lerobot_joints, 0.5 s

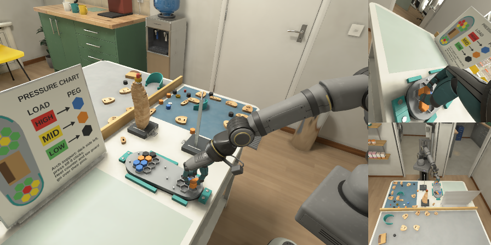R joints -42 31 5 93 0 19 -5, 420 411 60, 0 0 -100, 64 77 0, 9, tips 12 24 104, 13 53 105, 6 38 53. Torso joints 514. Base. Camera 118 751 596, 60 -56 -58, -65 -76 7
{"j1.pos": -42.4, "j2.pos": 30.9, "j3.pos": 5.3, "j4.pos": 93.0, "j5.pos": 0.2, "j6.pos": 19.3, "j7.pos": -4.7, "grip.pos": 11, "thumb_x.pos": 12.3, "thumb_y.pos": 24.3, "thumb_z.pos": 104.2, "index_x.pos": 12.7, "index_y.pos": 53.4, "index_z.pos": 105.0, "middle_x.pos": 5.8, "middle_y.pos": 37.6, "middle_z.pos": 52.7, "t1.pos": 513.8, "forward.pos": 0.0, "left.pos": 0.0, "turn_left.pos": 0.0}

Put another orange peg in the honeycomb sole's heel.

{"j1.pos": -43.2, "j2.pos": 32.1, "j3.pos": 4.5, "j4.pos": 93.5, "j5.pos": -0.1, "j6.pos": 17.5, "j7.pos": -3.8, "grip.pos": 0, "thumb_x.pos": 12.9, "thumb_y.pos": 34.2, "thumb_z.pos": 101.4, "index_x.pos": 14.8, "index_y.pos": 44.3, "index_z.pos": 102.6, "middle_x.pos": 5.8, "middle_y.pos": 37.6, "middle_z.pos": 52.6, "t1.pos": 513.8, "forward.pos": 0.0, "left.pos": 0.0, "turn_left.pos": 0.0}
